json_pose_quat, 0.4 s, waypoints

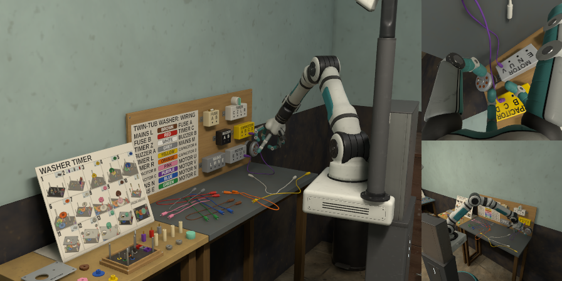R 560 -517 142, 54 -11 -84, 82 -17 55, 44, tips 0 -28 133, 113 -37 129, 20 28 136, -16 23 132, -113 -37 129. Base. Camera -268 1811 721, 42 -88 -22, -90 -43 0
{"arm": {"position": [0.560, -0.517, 0.142], "rotation": [0.221, 0.742, 0.607, 0.183], "gripper": 0.044, "thumb": [0.000, -0.028, 0.133], "index": [0.113, -0.037, 0.129], "middle": [0.020, 0.028, 0.136], "ring": [-0.016, 0.023, 0.132], "little": [-0.113, -0.037, 0.129]}, "base": [0.000, 0.000, 0.000]}

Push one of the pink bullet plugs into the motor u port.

{"arm": {"position": [0.560, -0.450, 0.092], "rotation": [0.068, 0.791, 0.606, 0.052], "gripper": 0.040, "index": [0.113, -0.036, 0.129], "middle": [0.018, 0.025, 0.133], "ring": [-0.016, 0.022, 0.132], "little": [-0.112, -0.037, 0.130]}}
